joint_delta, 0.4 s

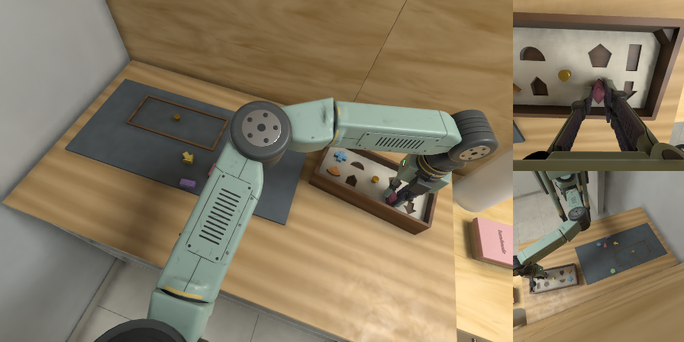R joints -3 106 95 78 74 88 -66, 712 -350 66, 1 0 -100, -13 -99 0, 18. Torso joints 617. Base. Camera 321 -78 660, 48 12 -87, 33 -94 5

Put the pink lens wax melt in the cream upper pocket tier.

R500495503501503496499482 B500500500
